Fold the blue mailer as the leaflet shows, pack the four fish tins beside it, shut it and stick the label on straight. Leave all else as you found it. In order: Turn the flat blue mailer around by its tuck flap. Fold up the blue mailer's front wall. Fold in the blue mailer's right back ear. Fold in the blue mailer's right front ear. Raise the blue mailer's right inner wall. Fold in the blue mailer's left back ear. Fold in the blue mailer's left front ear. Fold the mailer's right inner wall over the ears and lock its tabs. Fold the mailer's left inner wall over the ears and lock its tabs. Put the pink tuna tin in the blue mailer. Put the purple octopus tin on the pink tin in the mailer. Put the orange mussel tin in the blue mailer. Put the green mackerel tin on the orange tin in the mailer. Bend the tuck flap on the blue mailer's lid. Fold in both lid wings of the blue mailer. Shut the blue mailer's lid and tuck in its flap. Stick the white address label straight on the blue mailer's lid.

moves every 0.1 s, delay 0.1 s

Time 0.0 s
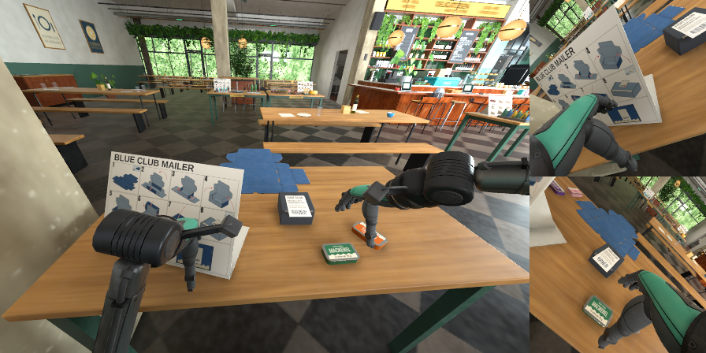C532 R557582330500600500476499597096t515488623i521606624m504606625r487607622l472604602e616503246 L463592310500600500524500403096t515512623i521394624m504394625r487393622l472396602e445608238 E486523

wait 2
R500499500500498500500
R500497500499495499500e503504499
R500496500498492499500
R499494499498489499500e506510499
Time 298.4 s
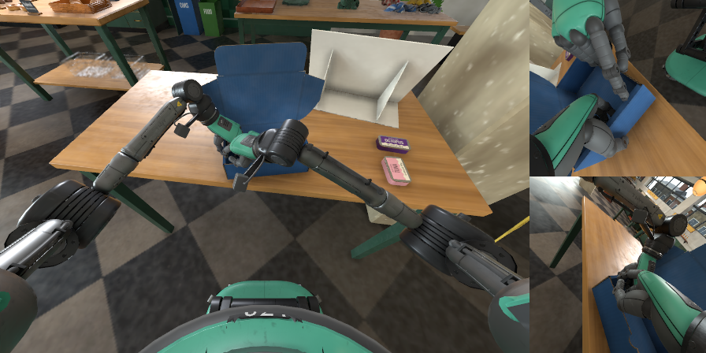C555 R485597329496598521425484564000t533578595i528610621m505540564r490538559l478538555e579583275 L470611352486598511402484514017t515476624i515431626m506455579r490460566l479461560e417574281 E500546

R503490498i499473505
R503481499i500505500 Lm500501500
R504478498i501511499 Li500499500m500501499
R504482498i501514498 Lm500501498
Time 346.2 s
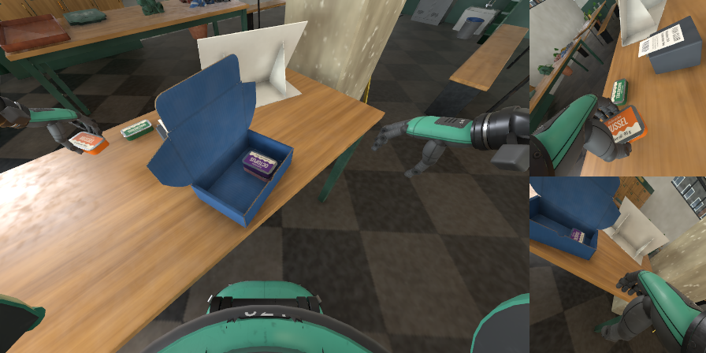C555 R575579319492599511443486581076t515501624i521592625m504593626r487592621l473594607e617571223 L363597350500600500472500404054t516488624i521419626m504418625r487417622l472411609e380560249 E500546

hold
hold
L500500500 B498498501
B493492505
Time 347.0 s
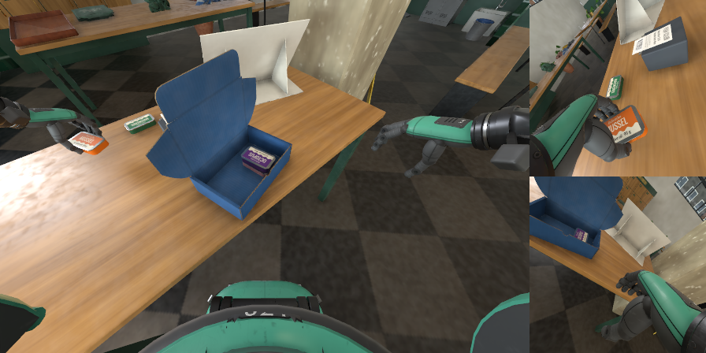C555 R575579319492599511443486581076t515501624i521592625m504593626r487592621l473594607e618571223 L363597349500600500472500404054t516488624i521419626m504418625r487417622l472411609e381560249 E500546

B466461529
B466460530
B468461529
B471465526
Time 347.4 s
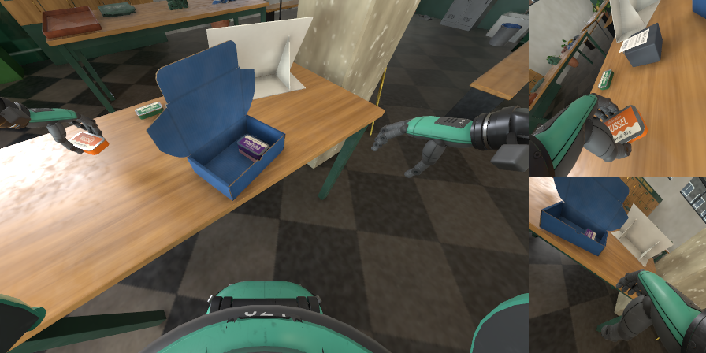C555 R575579319492599511443486581076t515501624i521592625m504593626r487592621l473594607e615571224 L362597350500600500472500404054t516488624i521419626m504418625r487417622l472411609e379560252 E500546

B476472521
B483480515
B491489508
hold
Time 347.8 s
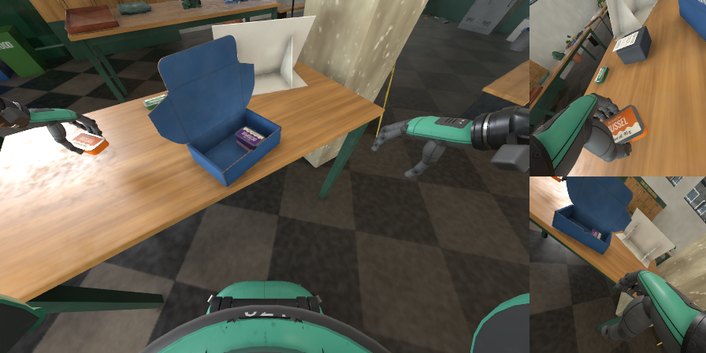C555 R575579319492599512443486581076t515501624i521592625m504593626r487592621l473594607e616571224 L362597350500600500472500404054t516488624i521419626m504418625r487417622l472411609e379560250 E500546

hold
hold
hold
hold
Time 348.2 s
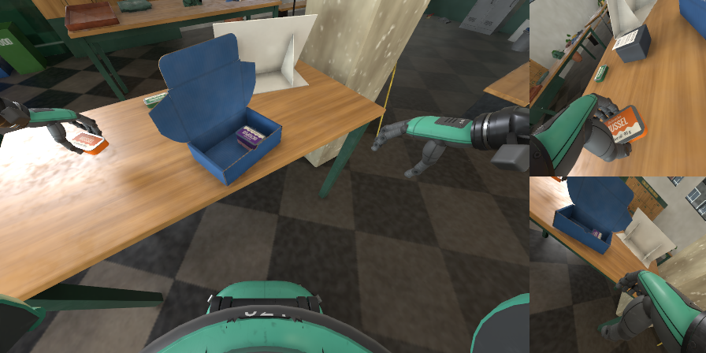C555 R575579319492599511443486581076t515501624i521592625m504593626r487592621l473594607e617571223 L362597349500600500472500404054t516488624i521419626m504418625r487417622l472411609e380560249 E500546

hold
hold
L503499499
L519496490500502500500
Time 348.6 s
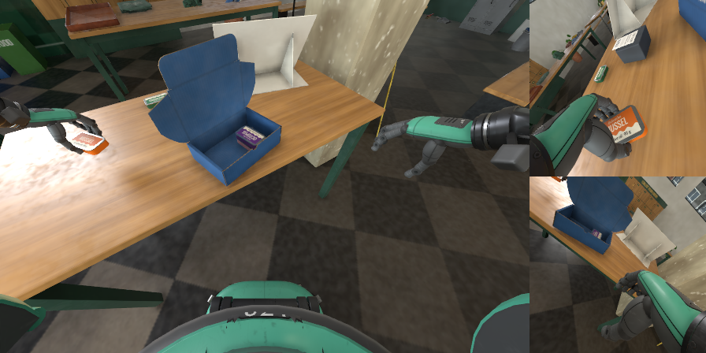C555 R575579319492599511443486581076t515501624i521592625m504593626r487592621l473594607e617571223 L363597349500600500472500404054t516488624i521419626m504418625r487417622l472411609e380560249 E500546

L537493480500503500500
L548491473500504500500
L551491472500505500500
L552492473500505499500
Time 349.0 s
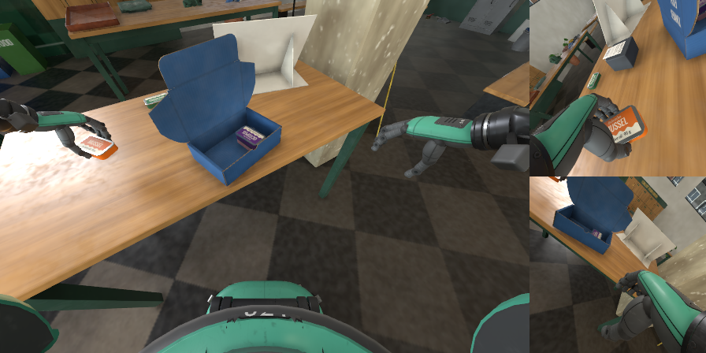C555 R575579319492599511443486581076t515501624i521592625m504593626r487592621l473594607e617571224 L379594341499600500467500405054t515488624i521419626m504418625r487417622l472411609e376557236 E500546

L552493474500505499500t499478496i499512498m501506499r501503500
L551492473499504499500
L550491473499504499500
L550491473500504499500
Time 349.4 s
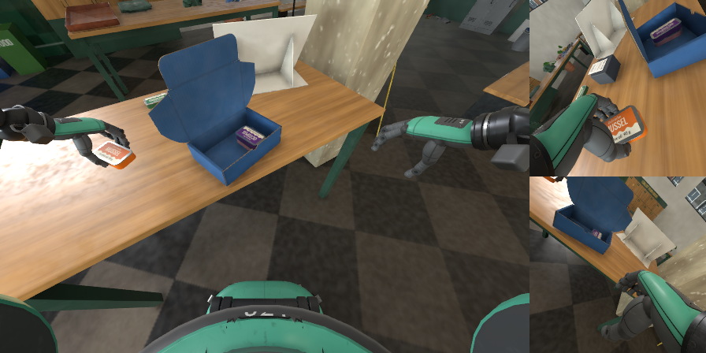C555 R575579319492599511443486581076t515501624i521592625m504593626r487592621l473594607e617571223 L399592330500600500462500408054t515488624i521419625m504418625r488416622l472411609e376559227 E500546

L550492473500505500500
L551492473499505500500
L551492474499505499500
L551492476499505499500
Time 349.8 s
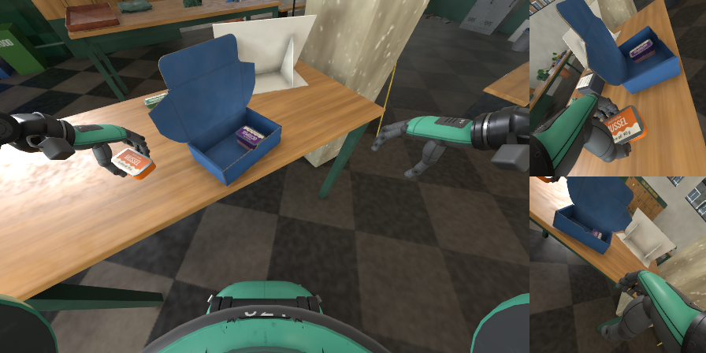C555 R575579319492599511443486581076t515501624i521592625m504593626r487592621l473594607e617571224 L420589320500600500456500410054t515488624i520419625m504418625r488416622l472411609e377562223 E500546

L551493481500505499500
L544494495500504500500
L536497508500503499500
L528498516500503499500t501478497e496482533
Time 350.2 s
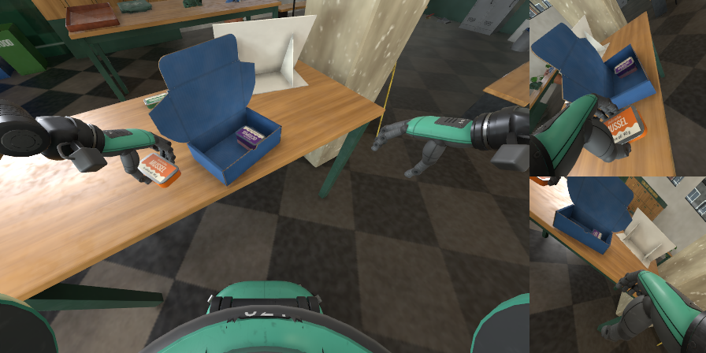C555 R575579319492599511443486581076t515501624i521592625m504593626r487592621l473594607e617571224 L437587316500600500451500413054t515488624i520419625m504418625r488416622l472411609e374555230 E500546

L529499523500503499500e512519540
L533499531500503499500e527542550
L539499537500504499500
L540500540500504500500
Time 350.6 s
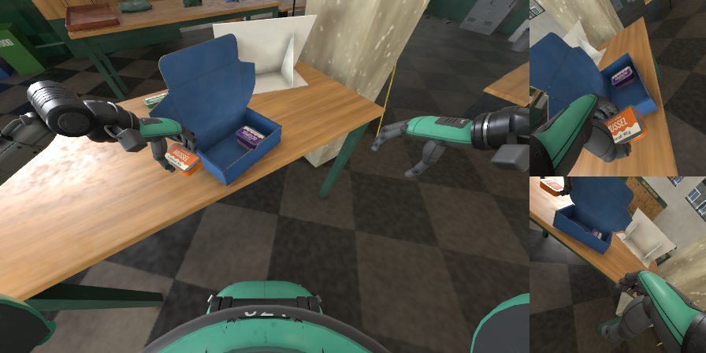C555 R575579319492599511443486581076t515501624i521592625m504593626r487592621l473594607e617571224 L450587327501600499447500415054t515488624i520420625m504418625r488416622l472411609e383566249 E500546

L542500540501504500500
L542501540501504500500
L536510535501504500500
L527526528501503500500
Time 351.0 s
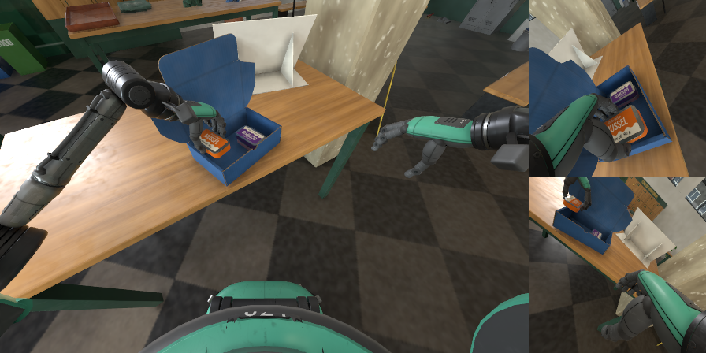C555 R575579319492599511443486581076t515501624i521592625m504593626r487592621l473594607e617571223 L466588343500600499442499418054t515488624i520420625m504418625r488416622l472411609e398572267 E500546

L517542518
L507552508
L501548502
L498533499
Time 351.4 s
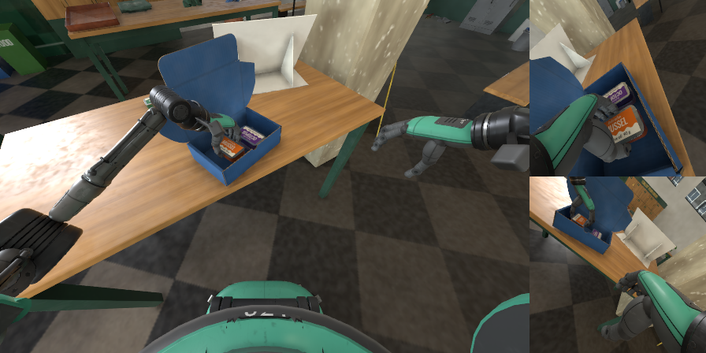C555 R575579319492599511443486581076t515501624i521592625m504593626r487592621l473594607e617571223 L471606348500600499441499419054t515488624i520420625m504418625r488416622l472411609e403578267 E500546

L498518499
L499513499t502478497r499503500
L500510500
L500505500
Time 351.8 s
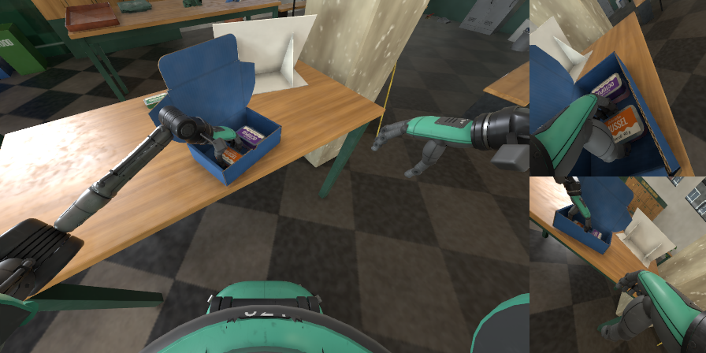C555 R575579319492599511443486581076t515501624i521592625m504593626r487592621l473594607e617571223 L471612348500600500441500419054t516488624i520419625m504418625r487417622l472411609e403580265 E500546

hold
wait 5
L500499499
Lt500478497m500506499r501503499
hold
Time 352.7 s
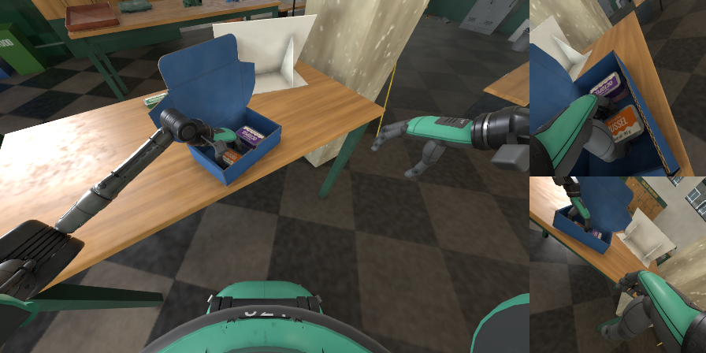C555 R575579319492599511443486581076t515501624i521592625m504593626r487592621l473594607e617571223 L470613347500600500441500419054t516488624i520419625m504418625r487417622l472411609e403580264 E500546

hold
L500500500t500489499i500506500m500503500r500502500
Lt500500499i500500501m501500500r500500501l500499500
Lt500501500i500499500m500499500r500499500
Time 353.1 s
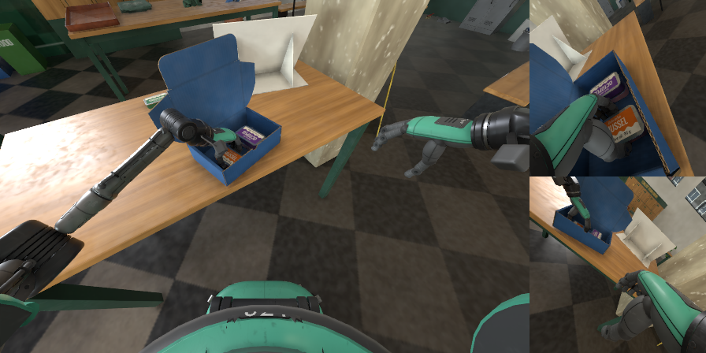C555 R575579319492599511443486581076t515501624i521592625m504593626r487592621l473594607e617571223 L470613347500600500441500419056t516489624i520418626m504417626r488416622l472411609e403580264 E500546

Lt500501500i500499500m500498500r500498500l500498499
Lt500501500i500498499m500498500r500497500l500498499
Lt500502500i500497500m500497500r500497500l500497499
Lt500509500i500492500m500492500r500492500l500494498
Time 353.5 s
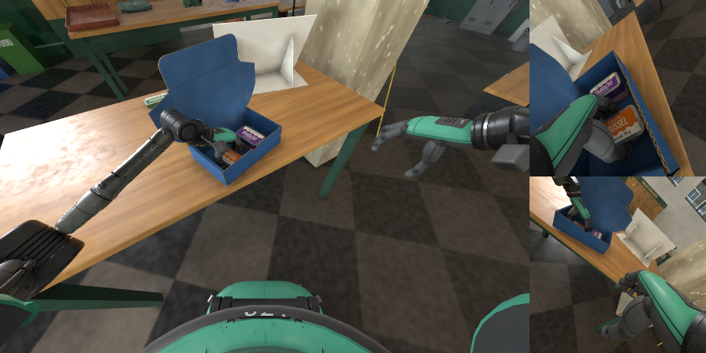C555 R575579319492599511443486581076t515501624i521592625m504593626r487592621l473594607e617571223 L470613347500600500441500419060t516491624i520416625m504415625r488414622l472409608e403580264 E500546

Lt499509500i500492500l500493497
Lt499506500l500496498
Lr500499500
Ll499500500
Li501499500l499500500
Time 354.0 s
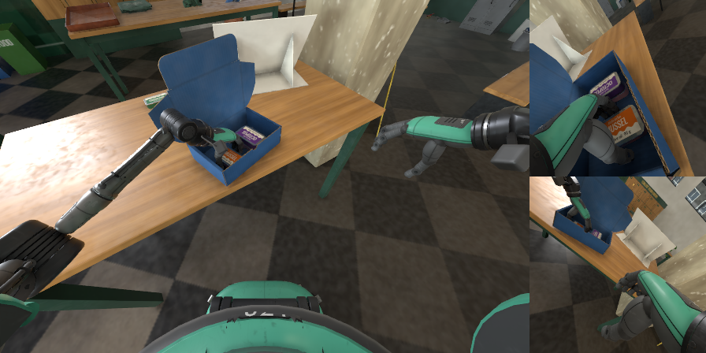C555 R575579319492599511443486581076t515501624i521592625m504593626r487592621l473594607e617571223 L470613347500600500441500419076t515499624i521408625m504408625r487407622l472407608e403580264 E500546

hold
Ll500499500
L500491499
L500475499
L500461500
L500456500
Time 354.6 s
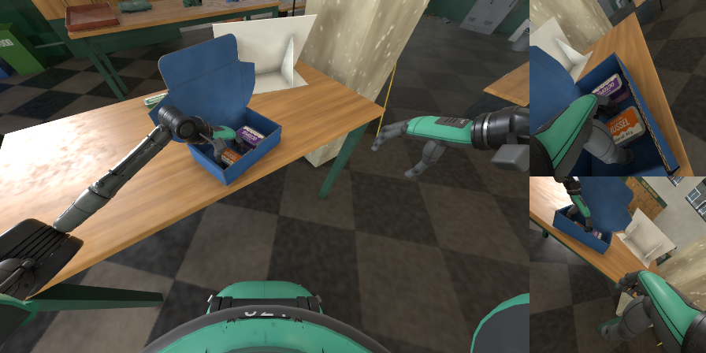C555 R575579319492599511443486581076t515501624i521592625m504593626r487592621l473594607e617571223 L470607347500600500441500419076t515499624i521408625m504408625r487407622l472406607e403578266 E500546

L500456500
L500456500
L500465500
L500481500
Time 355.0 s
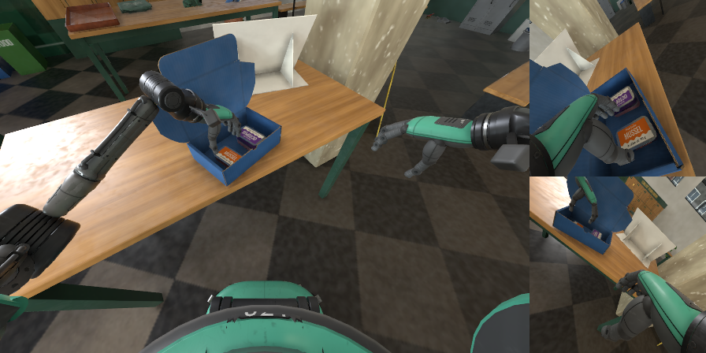C555 R575579319492599511443486581076t515501624i521592625m504593626r487592621l473594607e617571223 L470589347500600500441500419076t515499624i521408625m504408625r487407622l472406607e403573271 E500546

hold
hold
hold
L485490487500494500500
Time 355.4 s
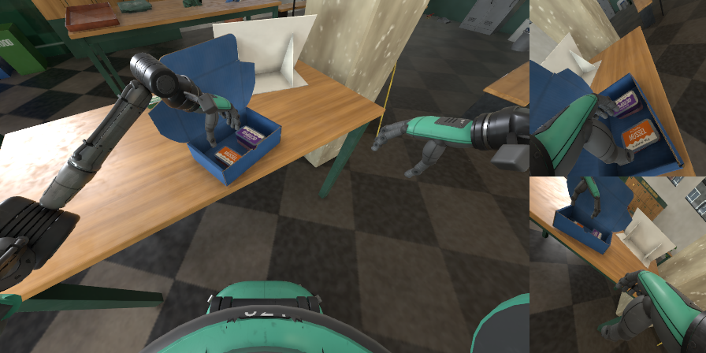C555 R575579319492599511443486581076t515501624i521592625m504593626r487592621l473594607e617571223 L470587347500600500441500419076t515499624i521408625m504408625r487407622l472406607e403573272 E500546

L470481474500487500500
L461475466500482500500
L461475465500482500500
L461474466500482500500
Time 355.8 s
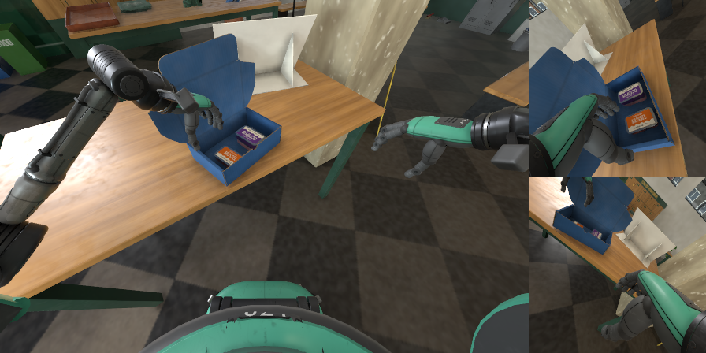C555 R575579319492599511443486581076t515501624i521592625m504593626r487592621l473594607e617571224 L457579336500600501459501409076t515499624i521408625m504408625r487407622l472406607e392570262 E500546

L461475467499482500500
L461475466499482500500
L460476468499482500500
L456481477499481500500
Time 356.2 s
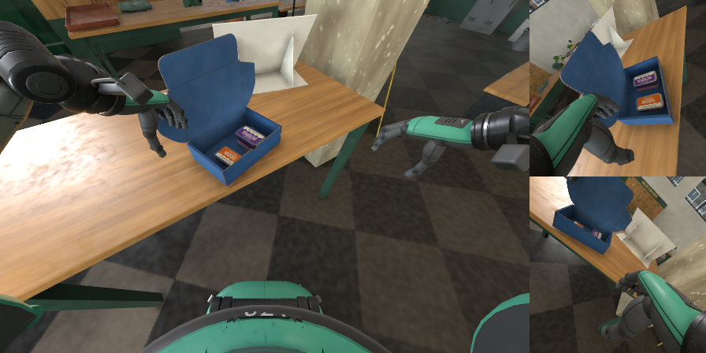C555 R575579319492599511443486581076t515501624i521592625m504593626r487592621l473594607e617571223 L442569323501600501483501401076t515499624i521408625m504408625r487407622l472406607e381562249 E500546

L453489490499481501500
L455502510499482501500
L459512527499485500500
L462519537499486500500
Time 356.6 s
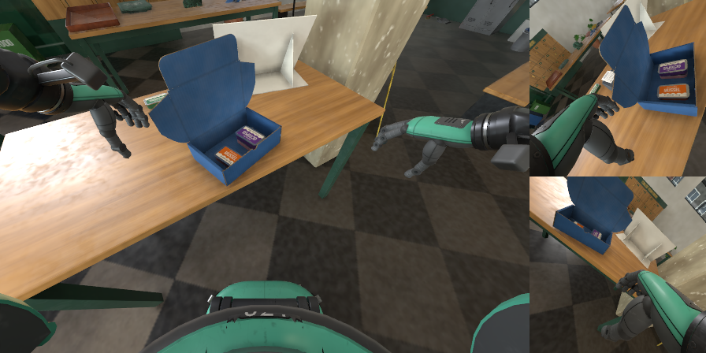C555 R575579319492599512443486581076t515501624i521592625m504593626r487592621l473594607e617571224 L425568325501600500507500400076t515499624i521408625m504408625r487407622l472406607e377557242 E500546

L463520540500487501500
L464520540500487501500
L464520539500488500500
L464520539501488500500
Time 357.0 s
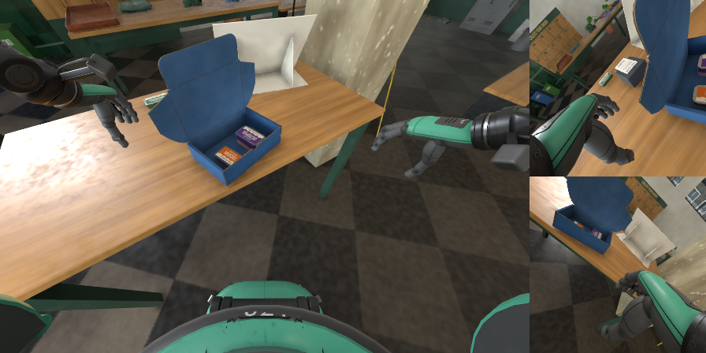C555 R575579319492599511443486581076t515501624i521592625m504593626r487592621l473594607e617571224 L410576340501600499524499403076t515499624i521408625m504408625r487407622l472406607e379560247 E500546

L464521540501487501500
L464521540501487501500
L464521540501488501500
L464520539501488501500
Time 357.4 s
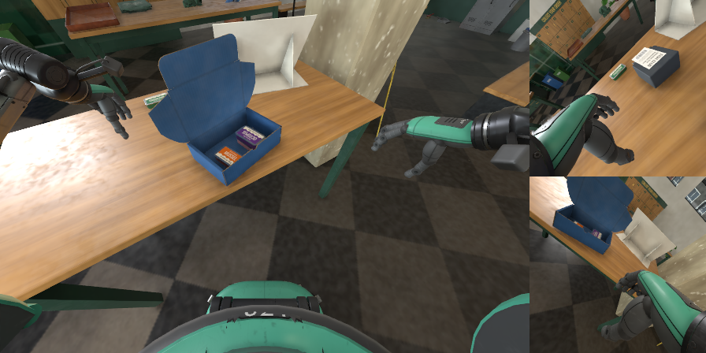C555 R575579319492599511443486581076t515501624i521592625m504593626r487592621l473594607e617571223 L396584356501600499540499408076t515499624i521408625m504408625r487407622l472406607e385564256 E500546

L465520539501487501500
L465521540501487501500
L467520537501488501500
L478513524
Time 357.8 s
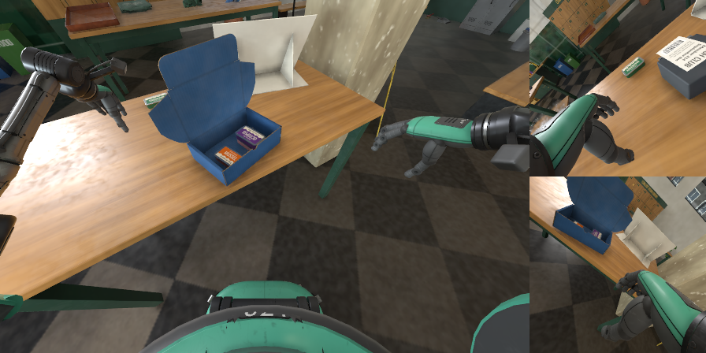C555 R575579319492599511443486581076t515501624i521592625m504593626r487592621l473594607e617571223 L382592371501600499555499417076t515499624i521408625m504408625r487407622l472406607e393564268 E500546

L491505510501497501500
hold
hold
hold
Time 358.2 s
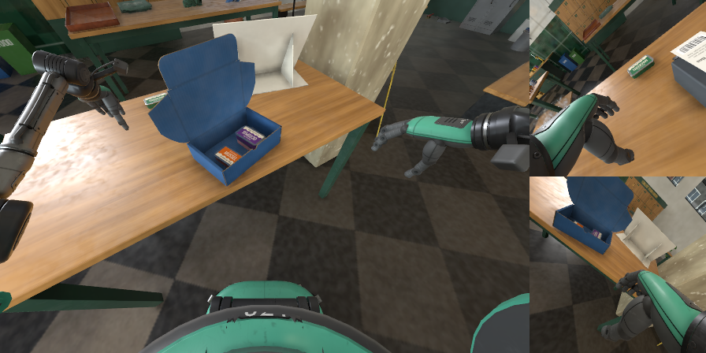C555 R575579319492599511443486581076t515501624i521592625m504593626r487592621l473594607e617571224 L380594374500600500557500418076t515499624i521408625m504408625r487407622l472406607e394564270 E500546

B502502498
B508507493
B516515485
B525523476
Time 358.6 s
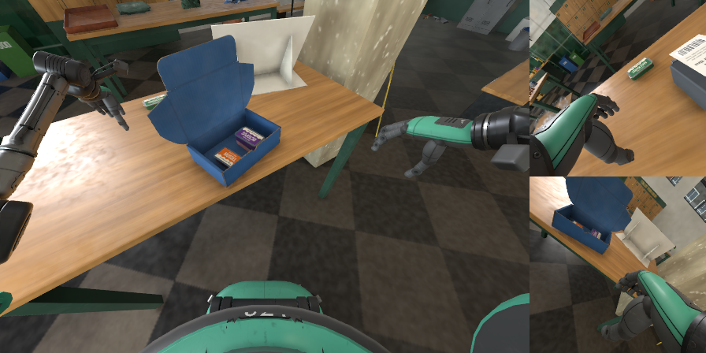C554 R575579319492599512443486581076t515501624i521592625m504593626r487592621l473594607e616571225 L379593374499600501557501418076t515499624i521408625m504408625r487407622l472406607e393564271 E500546

B532529470
B538533465
B540535463
B540536462
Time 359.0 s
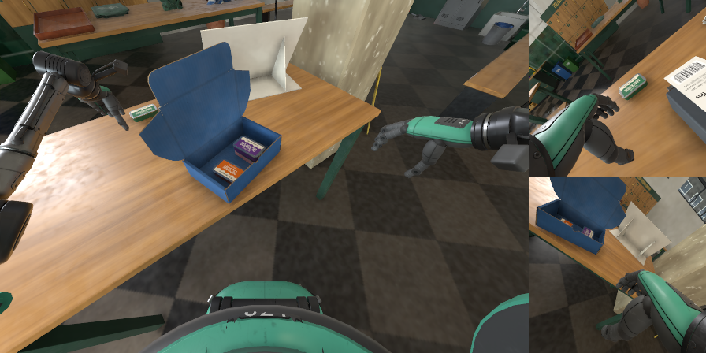C555 R575579319492599511443486581076t515501624i521592625m504593626r487592621l473594607e617571223 L380594374500600500557500418076t515499624i521408625m504408625r487407622l472406607e394564270 E500546

B537534465
B533530469
B526523476
B518516483
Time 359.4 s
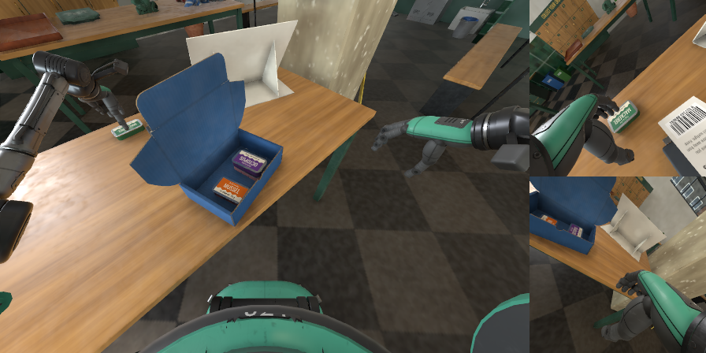C555 R575579319493599511443487581076t515501624i521592625m504593626r487592621l473594607e618571223 L380594374500600500557500418076t515499624i521408625m504408625r487407622l472406607e395564269 E500546

B509508492
hold
hold
hold
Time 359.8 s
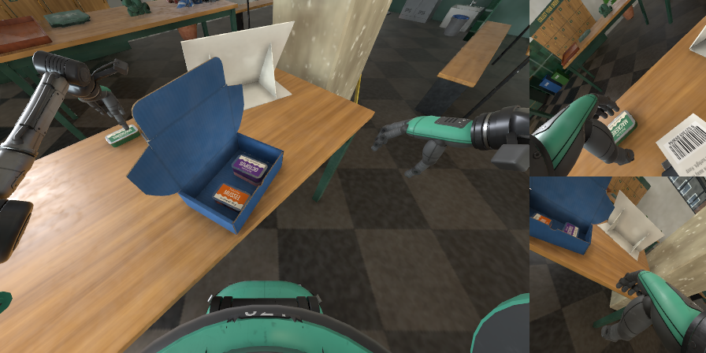C555 R575579319492599511443486581076t515501624i521592625m504593626r487592621l473594607e617571224 L380593374500600500557500418076t515499624i521408625m504408625r487407622l472406607e394564270 E500546

hold
hold
hold
hold
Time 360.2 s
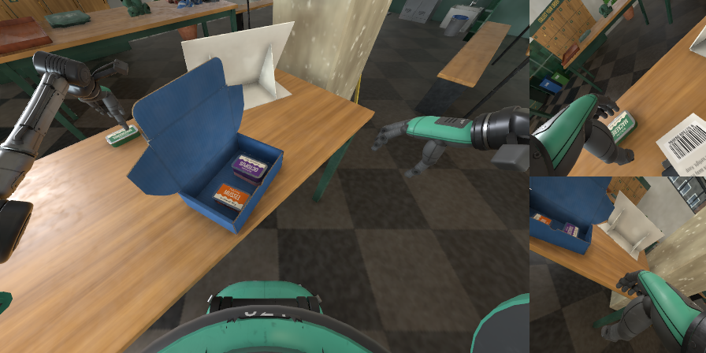C555 R575579319492599511443486581076t515501624i521592625m504593626r487592621l473594607e617571223 L380594374500600500557500418076t515499624i521408625m504408625r487407622l472406607e394564270 E500546

L484500504500494500500t500502500i500498500m500498500r500498500l500498499
L468504510500488500500t500504500i500496500m500495500r500496500l500496498
L464513512500486500500r500496500
L472520509500489500500l500498499
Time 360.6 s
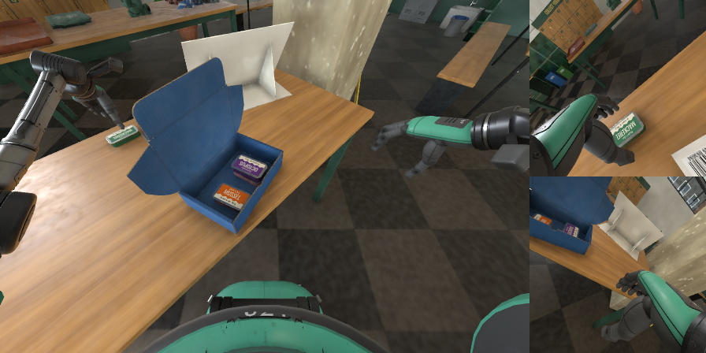C555 R575579319492599511443486581076t515501624i521592625m504593626r487592621l473594607e617571223 L370596377500600500567500426084t515503624i521404625m504404625r487404622l472403606e397561275 E500546

L484516504500493501500
Ll500501501
hold
Ll500500501
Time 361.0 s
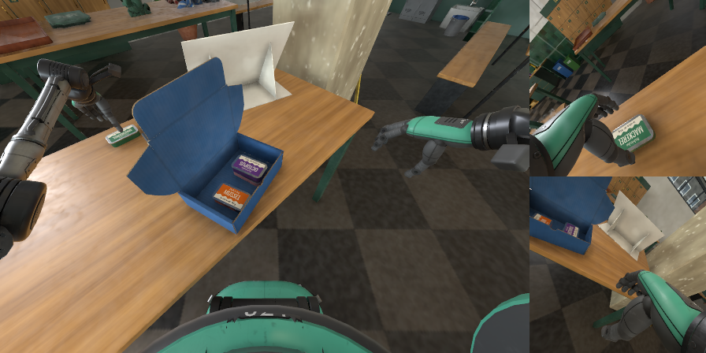C555 R575579319492599511443486581076t515501624i521592625m504593626r487592621l473594607e617571224 L366600378499600500571500430085t515503624i521404625m504403625r487403622l472403606e399560277 E500546

hold
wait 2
L499499501
hold
hold
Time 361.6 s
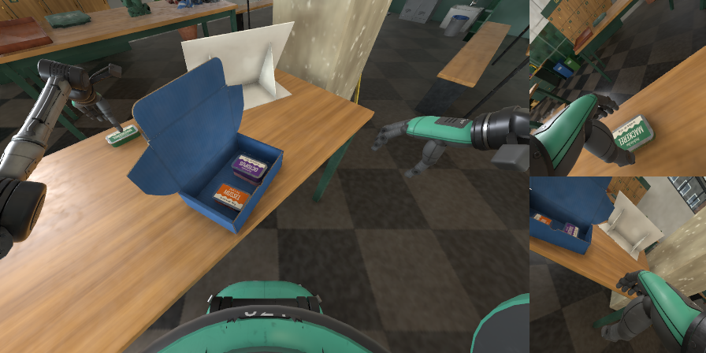C555 R575579319492599511443486581076t515501624i521592625m504593626r487592621l473594607e617571224 L366600378499600500571501430085t515503624i521404625m504403625r487403622l472404606e399560277 E500546

hold
L500514498500499499500
L500527497500498499500
L500536497500498499500
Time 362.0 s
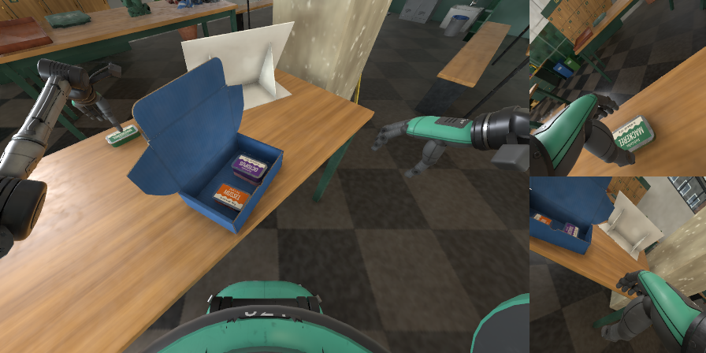C555 R575579319492599511443486581076t515501624i521592625m504593626r487592621l473594607e617571224 L366603378500600500572500430085t515503624i521404625m504403625r487403622l472404606e399562277 E500546

L501533499
L501522499
hold
hold
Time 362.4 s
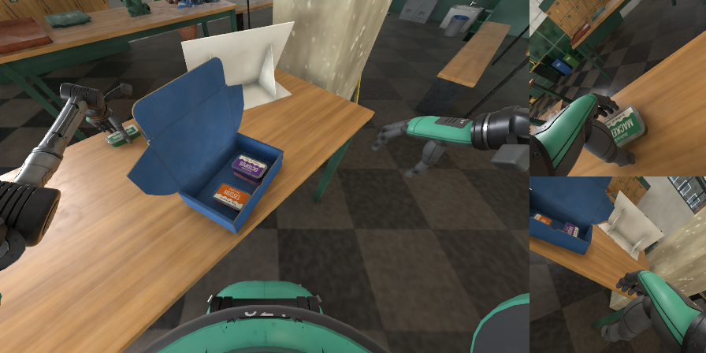C555 R575579319492599511443486581076t515501624i521592625m504593626r487592621l473594607e617571223 L366614377501600500573500431085t515503624i521404625m504403625r487403622l472404606e401564276 E500546

hold
hold
Lt500495500i500506500m500505500r500504500l500505502
hold
Lt500495500i500506500m500505500r500504500l500505502
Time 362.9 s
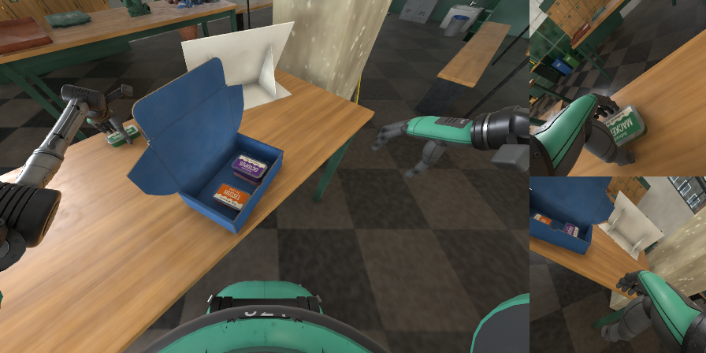C555 R575579319492599511443486581076t515501624i521592625m504593626r487592621l473594607e617571223 L366614377500600500573500431079t515500624i521407625m504406625r487405622l472407608e401564276 E500546

Lt500495500i500506500m500505500r500504500l500505501
Lt500495500i500506500m500505500r500504500l500504500
Lt500495500i500506500m500505500r500504500l500504500
Lt500495500i500505500m500505500r500504500l500504500
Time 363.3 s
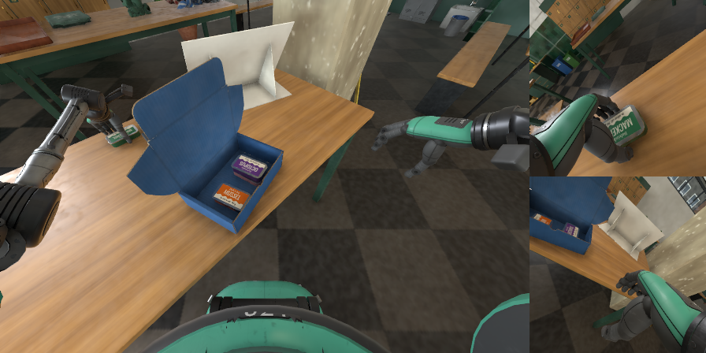C555 R575579319492599511443486581076t515501624i521592625m504593626r487592621l473594607e617571223 L366614377500600500573500431065t515494624i521415625m504413625r488411622l473415609e401564276 E500546

Lt500496500i500505500m500505500r500505500l500505500
Lt500496500i500505500m500505500r500505500
Lt500496500i499500500m500505500r500505500l500504500
Lt500501500i500499500m500505500r500505500l500504500
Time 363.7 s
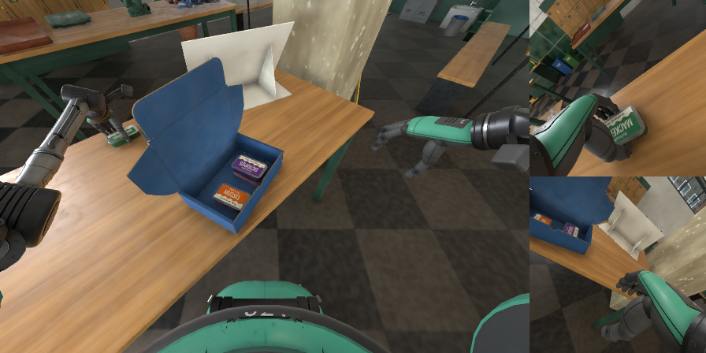C555 R575579319492599511443486581076t515501624i521592625m504593626r487592621l473594607e617571223 L366614377500600500573500431057t515491624i521419625m504418626r488417622l473420609e401564276 E500546

Lt499500500i500501500m499500500r500505500l500499500
Lt500491500i500505500m500501500r500506500l500499500
Lt500481498i500509499m500503499l500501500
Lt501476497i500511499m500506499r500503499l500501500
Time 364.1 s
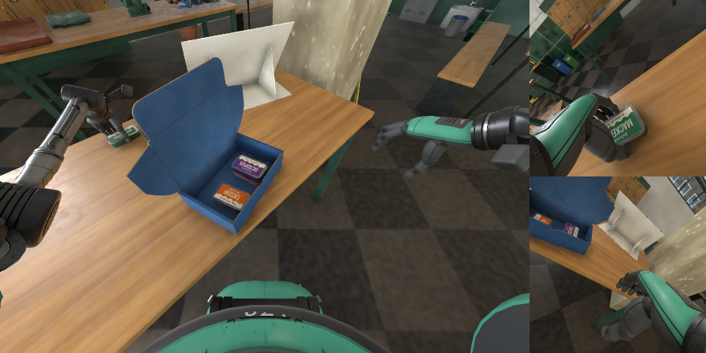C555 R575579319492599511443486581076t515501624i521592625m504593626r487592621l473594607e617571223 L366614377500600500573500431055t515490625i521420625m504419626r487421622l472420609e401564276 E500546

Li500511499r500504499
Lt501477497i500513499m500507499l500501500
hold
Li499513498
Lt500477497
hold
L500497500
